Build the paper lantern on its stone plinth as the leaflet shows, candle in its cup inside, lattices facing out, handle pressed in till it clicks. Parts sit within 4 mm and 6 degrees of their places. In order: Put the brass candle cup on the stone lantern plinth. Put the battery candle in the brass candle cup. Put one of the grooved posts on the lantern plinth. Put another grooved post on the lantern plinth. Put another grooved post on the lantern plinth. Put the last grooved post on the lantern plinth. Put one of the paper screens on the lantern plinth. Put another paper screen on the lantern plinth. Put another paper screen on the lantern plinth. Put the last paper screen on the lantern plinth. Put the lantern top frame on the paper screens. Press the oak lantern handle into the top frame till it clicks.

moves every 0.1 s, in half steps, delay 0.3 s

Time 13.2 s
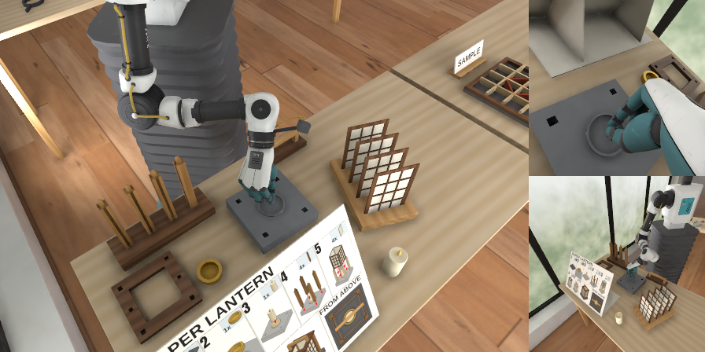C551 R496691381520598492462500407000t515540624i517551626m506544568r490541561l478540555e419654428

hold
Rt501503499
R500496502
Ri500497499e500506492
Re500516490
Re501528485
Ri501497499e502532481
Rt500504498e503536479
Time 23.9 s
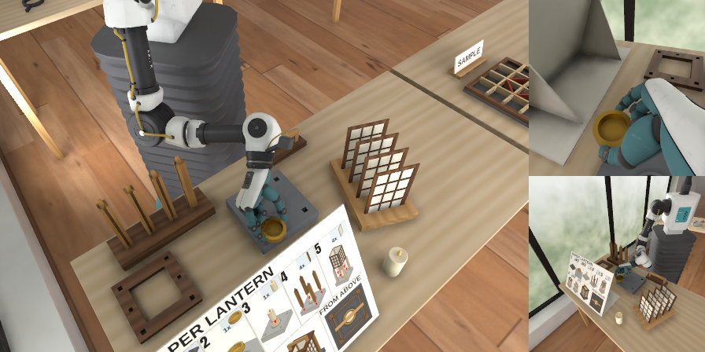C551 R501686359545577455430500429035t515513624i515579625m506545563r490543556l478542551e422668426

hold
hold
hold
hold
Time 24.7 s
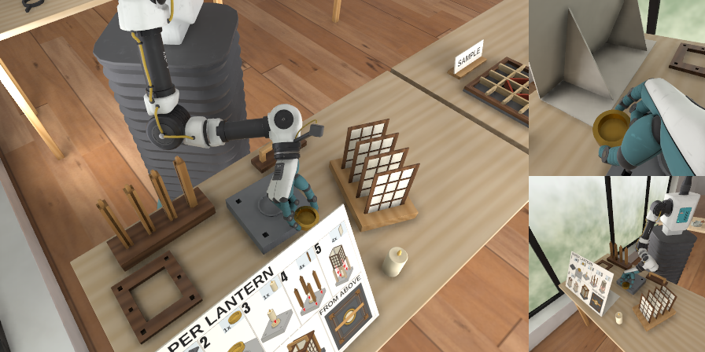C551 R516686365550577460437500422035t515513624i515579625m506545563r490543556l478542551e433668423

R481500517500492500500
R461506529500486500500
R439512547498476500500
R428512553498472498500
R423508558500470500500
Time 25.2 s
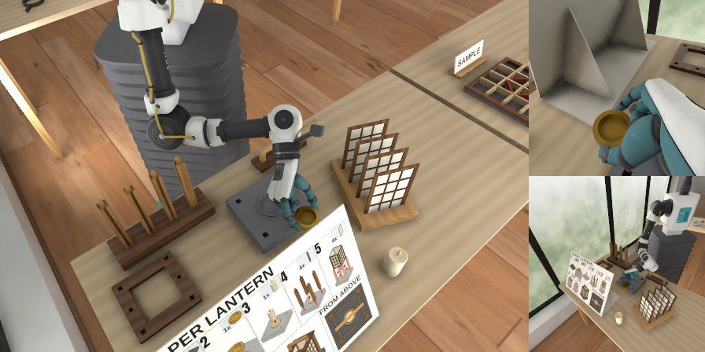C551 R516686366550577461438500421035t515512624i515579625m506545563r490543556l478542551e432668424

R430502553500472500500
R450506540500478500500
R471516525500486500500
R489514513
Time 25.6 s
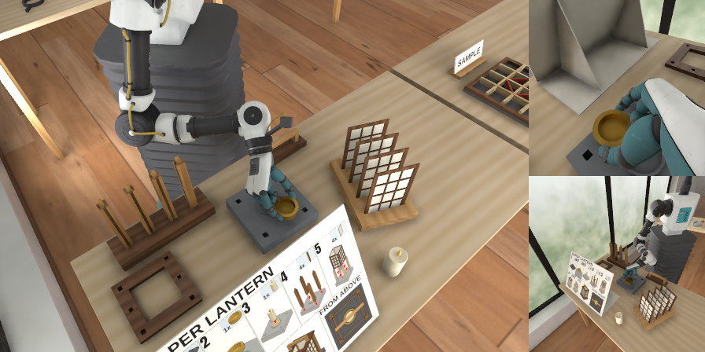C551 R503689376556577469453500412035t515512624i515579625m506545563r490543556l478542551e410665426

hold
hold
R502498502
hold
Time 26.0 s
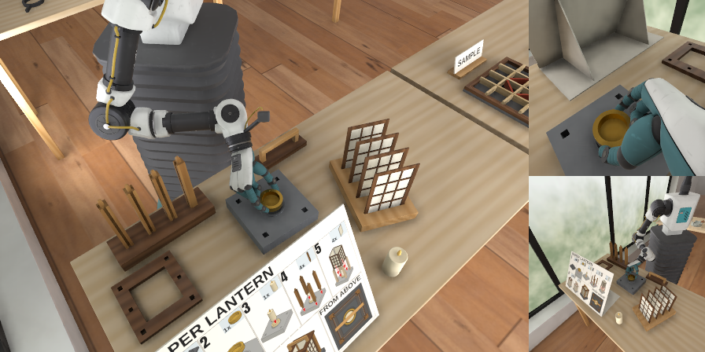C551 R495691382559577476462500407035t515513624i515579625m506545563r490543556l478542551e398661428

R502500502
R503504503498500498500
R503508503
R503510503
R502510502
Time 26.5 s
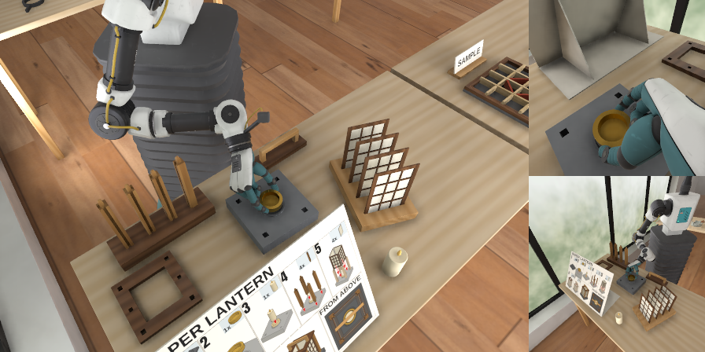C551 R496692382559577476462500407035t515513624i515579625m506545563r490543556l478542551e398661428

R502510502
R500508502
hold
hold
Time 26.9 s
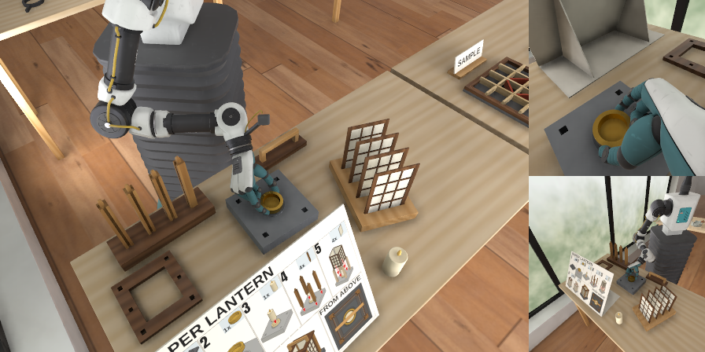C551 R496694382560576475462499407035t515513624i515579625m506545563r490543556l478542551e398662430

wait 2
Rt500507499i501492499
Rt500501500i500500501
Rt500498500i500502500
Rt500496500i500504500
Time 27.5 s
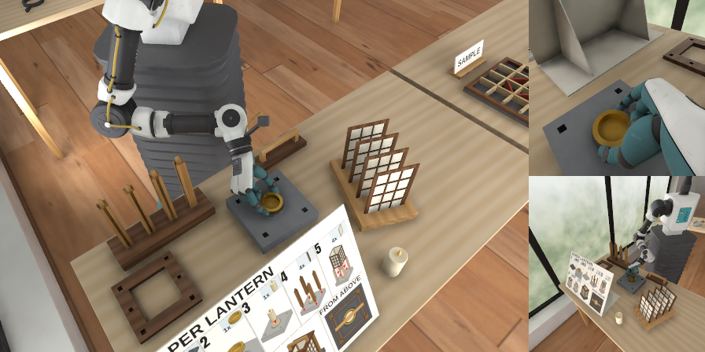C551 R496695382560576475462499407035t515512624i515579625m506545563r490543556l478542551e398662430

Rt500492500i500509499m500499503r500499502l500499502
Rt500492500m500499506r500497503l500499504
R502498502t500496500r500498506l500499503
Ri500501500m500500506r500499504l501498503
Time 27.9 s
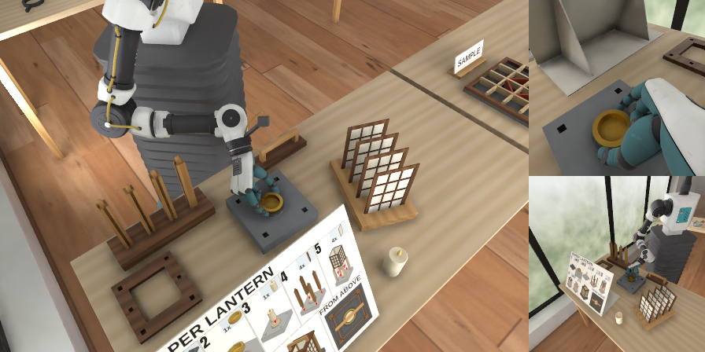C551 R496695382560576475462499407039t515509624i515582626m506545563r490543556l478542551e398662430

R502486502t500501500m500500506l501498503
R502464502r500500502l501499503
R502442502m500500503r500500502l501499502
R500428502r500500502l500500502
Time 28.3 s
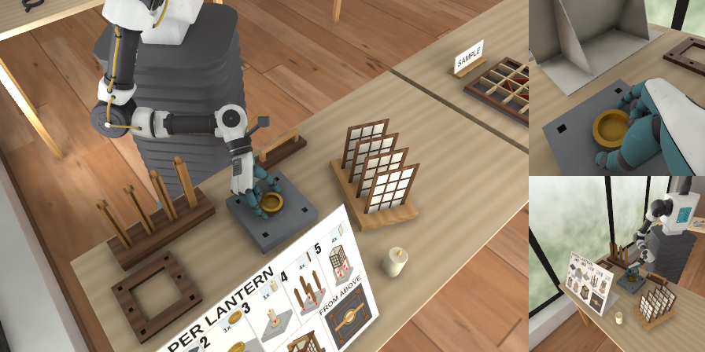C551 R496695382560576475462499407048t515504624i515589625m506543570r490541561l478539555e398662430

R500428502r500500502
R502440502r500500502
R502460502r500500502l500501501
hold
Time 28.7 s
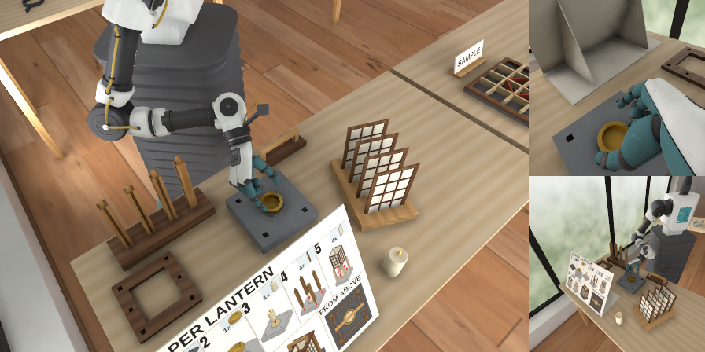C551 R496684382560576475462499407047t515504624i515589625m506543574r490540564l479538558e398661426

hold
R503498503
hold
hold
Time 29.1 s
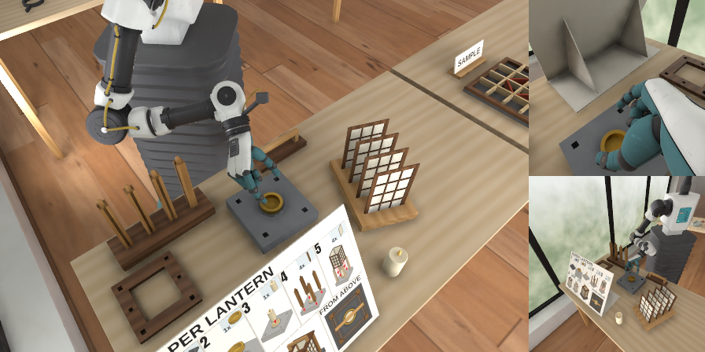C551 R496678382560576475462499407047t515504624i515589625m506543574r490540566l478539559e399659421

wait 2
Ri500501500m500500501
Rt500496501i502505501m500501512
Rt500490500i505511500m499513534
Rt500486499i506514499m499544548
Rt500488498i507511498m500558538
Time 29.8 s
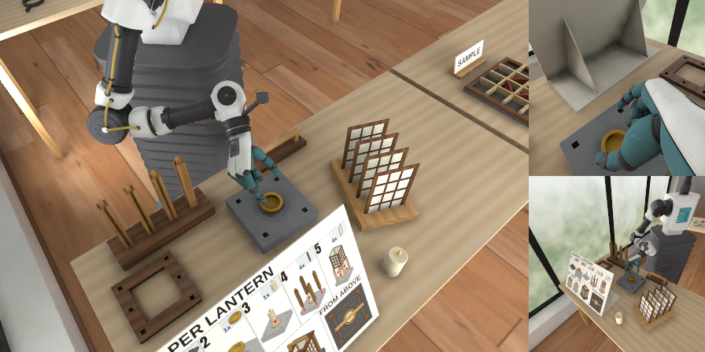C551 R496678382560576475462499407047t515504624i515589625m506543574r490540566l478539560e399660422

Rm501549518
Rm501527502
Ri501501500
hold
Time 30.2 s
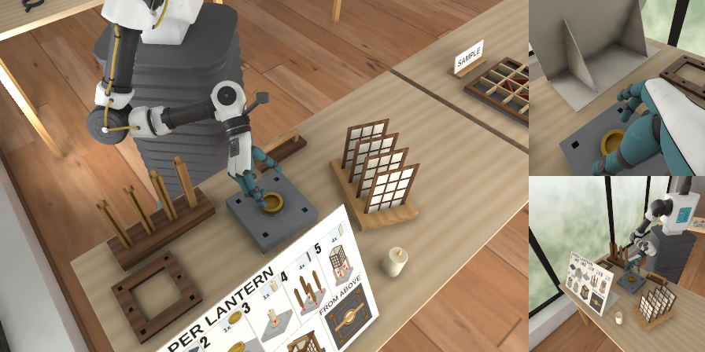C551 R496678382560576475462499407085t515491624i521603625m505579623r490540566l478539560e399660422

hold
hold
hold
hold
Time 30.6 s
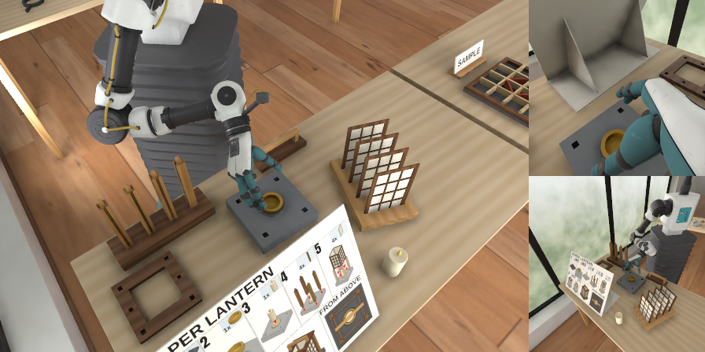C551 R496678382560576475462499407096t515488623i524606624m506606625r490540566l478539560e399660422

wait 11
R523502495497500497500t500504501i500497501m500497500
R549508489496502491500t500517501i500485501m500488500
R575516479495502485500m500488500
R591520476494502483500t500513500i500488500m500488500
R597520474494502483500t500505500i500490500m500488500
R596516479495502485500t500507500i500495500m500489500
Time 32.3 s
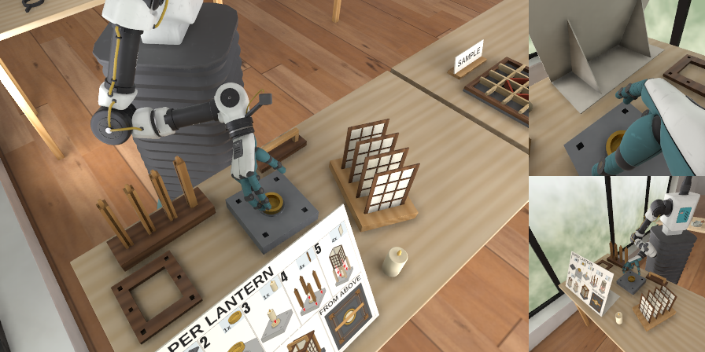C551 R500679380562574474462499407093t515493624i524601625m506602625r490540566l478539560e402662423

R598512482495502487500i500496500m500495500
R605508483493502487500t500503500i500501500
R604504471495500487500t501511500i500495500m500496500r500500499l501500499
R596504452495498489500t500501500i500497500m500498500r500500501l501500500
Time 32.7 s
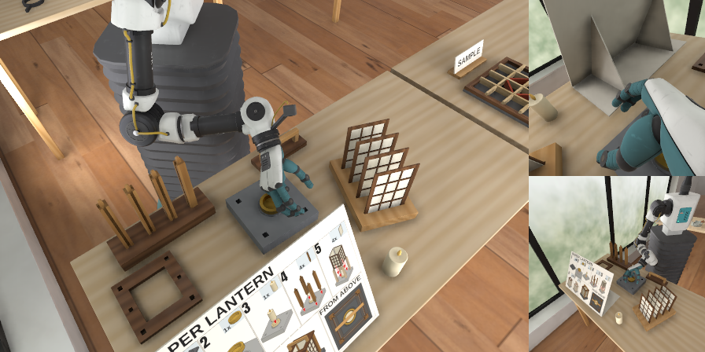C551 R518683375569566470461500408064t515507624i524585626m506586625r490540566l478539560e418668427

R582504428495498489500t500510499i500495499m500495499r500500499l500500499
R569506413496498491500t500496500i500501500m501500500r500500501l500500501
R554506412496498493500t500496500i500501500
R547506418499496494500
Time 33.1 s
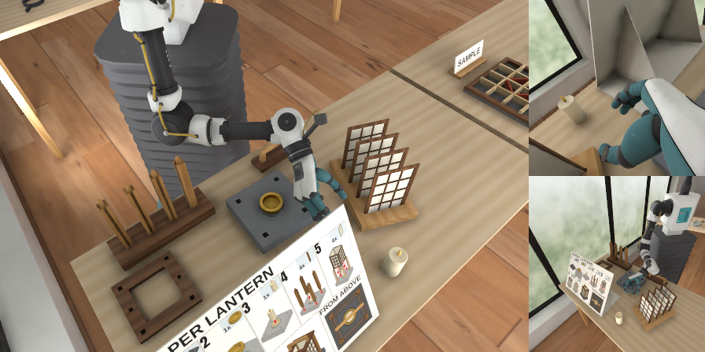C551 R537684369574559468460500408052t515516624i524582626m506582625r490540565l479539559e436669428

R537508436499498496500m500501500
R527508457
R512504481
R503498493
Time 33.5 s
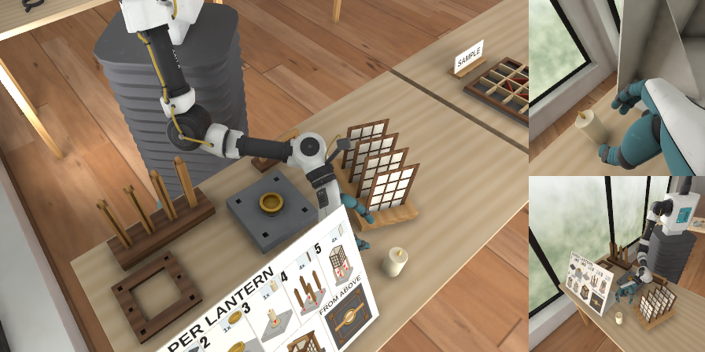C551 R550686352578554468462500408055t515512624i524582625m507582625r490540566l479539560e448664419

hold
hold
hold
hold
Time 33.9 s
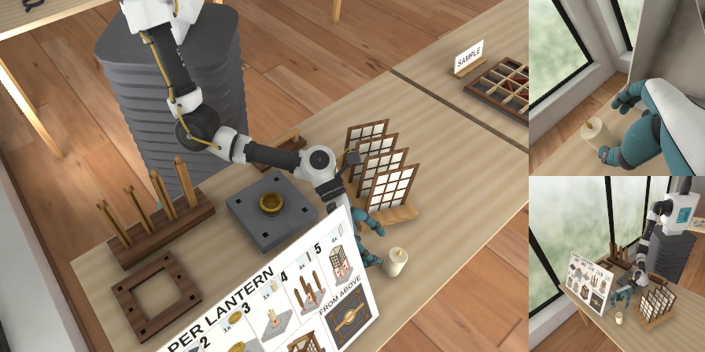C551 R554688346578554468462500407056t515511624i524582625m507582625r490540566l479539560e453662417

hold
hold
R497496503
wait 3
R516506496498498498500
R531516491
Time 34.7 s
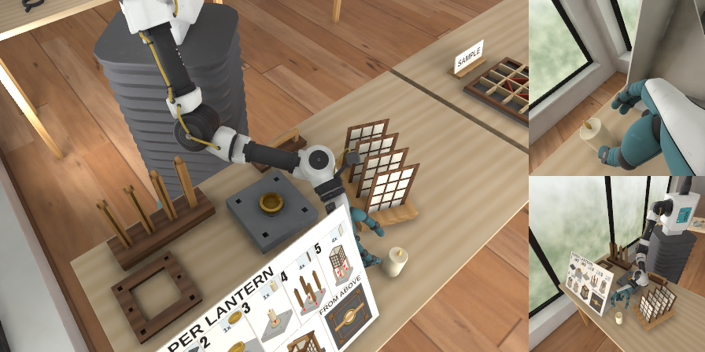C551 R553688346578554468462500407056t515511624i524582625m507582625r490540566l479539560e452662417

R540524487
R540524487
R534520488
R527516492
R513506495
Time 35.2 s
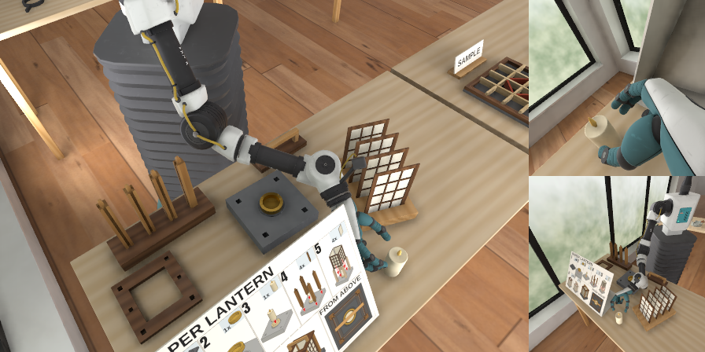C551 R558691344579553468463499407056t515511624i524582625m507582625r490540566l479539560e458661417

R504500499
hold
R498496502
hold
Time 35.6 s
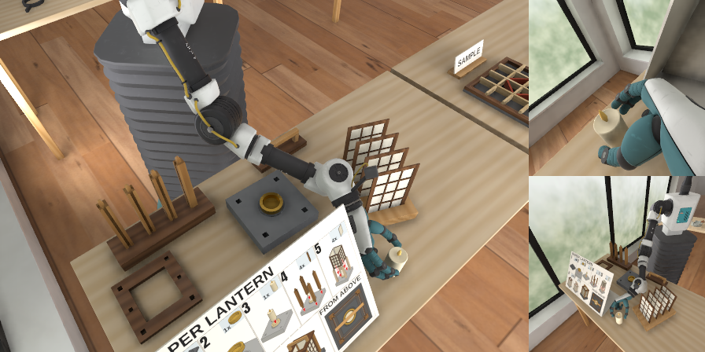C551 R564695342579553468463499407056t515511624i524582625m507582625r490540566l479539560e466657418

hold
Rt500506500i500495500m500495500
hold
Ri500495500m500495500
Rt500504500i500495500m500495500
Rt500504500i500495500m500495500
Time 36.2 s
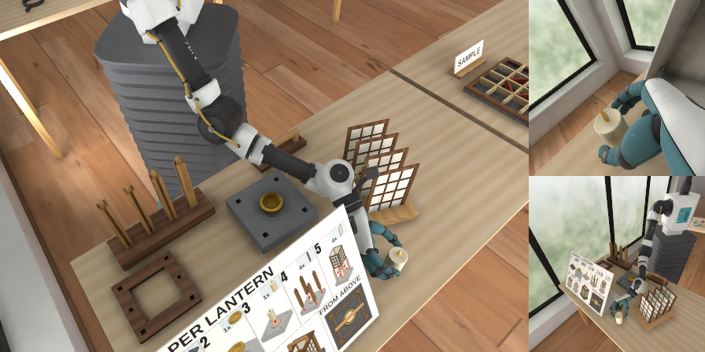C551 R564695342579553468463499407052t515514624i524580625m507580625r490540566l479539560e467657418

Ri500495500m500495500
Rt500504500i500495500m500495500
Rt500499500i500495500m500495500
Rt500502500i500499500m500499500
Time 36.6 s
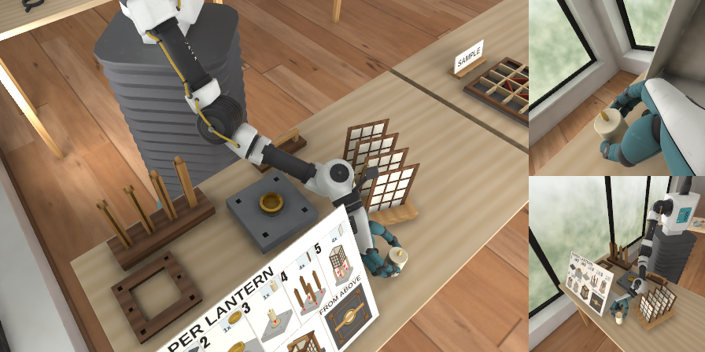C551 R564695342579553468463500407040t515519624i524574625m506574625r490540566l479539560e467657418

Rt500508499i499498499m500498499r500500498l500500498
Rt501515497i499496498m500497498r500500497
Rt501516497i499494499m500494498l501500497
R495486503i500492499m499493498r500500497
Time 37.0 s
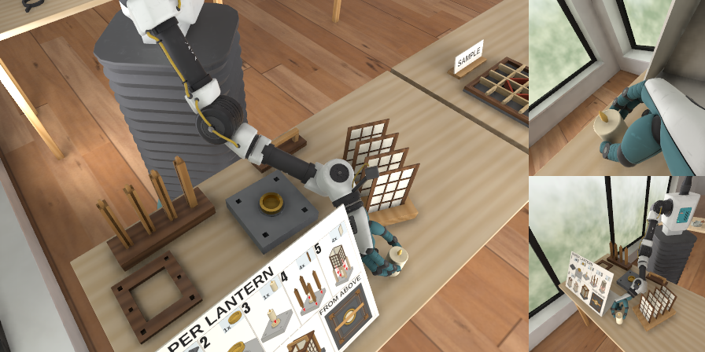C551 R564695342579553468463500407038t515518625i524571626m507571626r490540566l479539560e467657418

R492468508r500500497l501501497
R474456522500500498500
R452458543500502498500m500493498r500500497l500500498
R430470563500504498500r500500497l500500498
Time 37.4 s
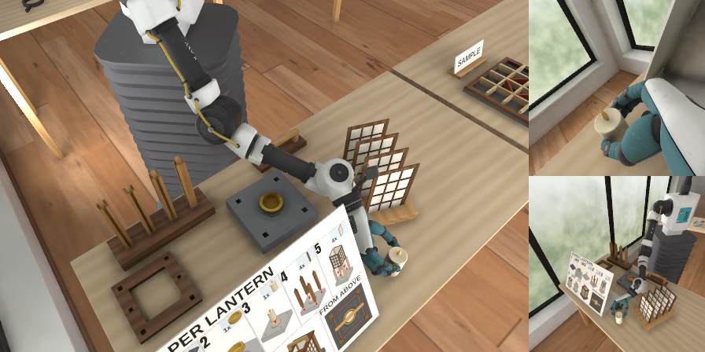C551 R564694342579553468463500407036t515521624i524571625m506572625r490540563l479539557e466657418

R418474574500506498500
R413474577r500501497l500501498
R410472575500504500500
R409470570
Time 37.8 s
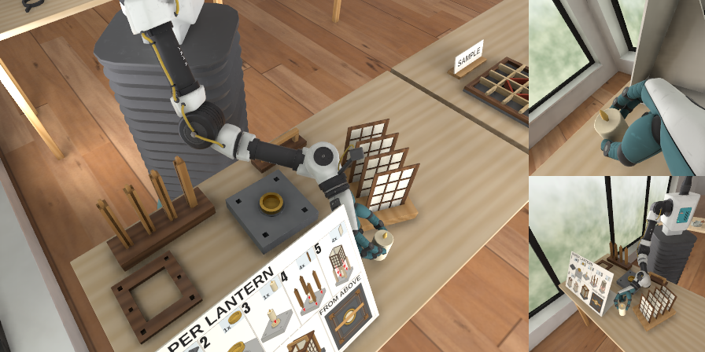C551 R554687351579552467461500408036t515521624i524571626m506572625r490540559l479540554e455663419

R403468561r499501499l500501498
R399468551
R395474544500498500500
R392480541500496500500r500501499
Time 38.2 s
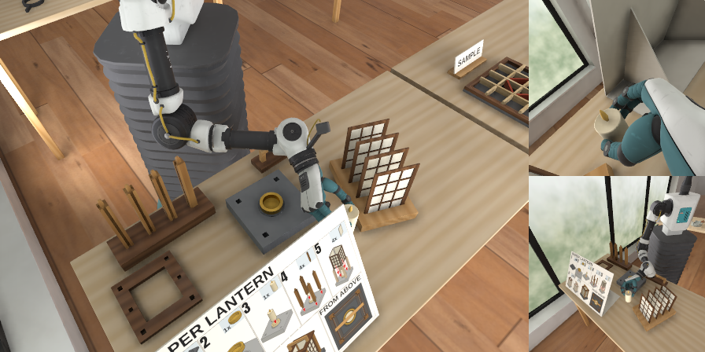C551 R537682365578552465459500409036t515521624i524571626m506572625r490541557l479541552e436668424

R390482539
R394484540498496498500
R400490539
R420500534500498500500
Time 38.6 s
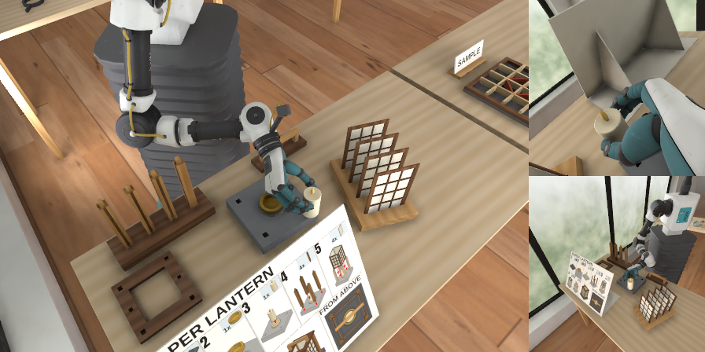C551 R516678374578553467461501408036t515521624i524571626m506572625r490542556l478542551e414666424

R444508525
R469510515500498502500
hold
hold
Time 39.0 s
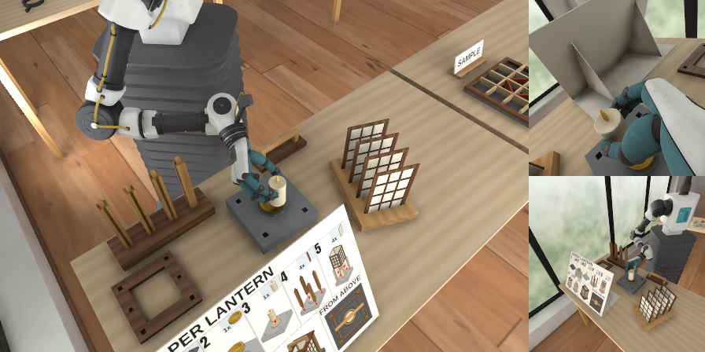C551 R498677381579552468462500407036t515521624i524571626m506572625r490543556l478542551e393657424

R502500502
hold
hold
R503502503502498500500
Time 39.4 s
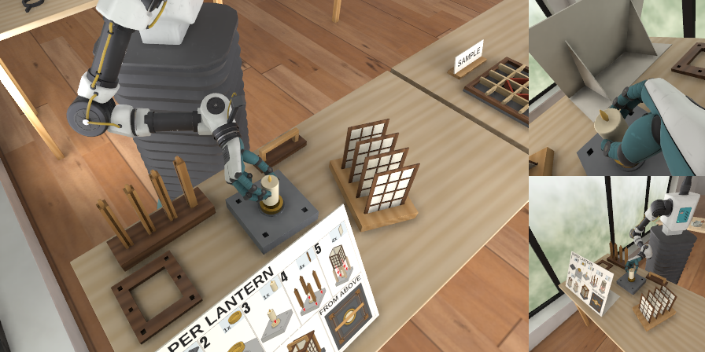C551 R495678382579553469463500407036t515521624i524571626m506572625r490543556l478542551e388655424

R505506503502496502500
R507508503504496501500
R504510501502498502500
R502510502
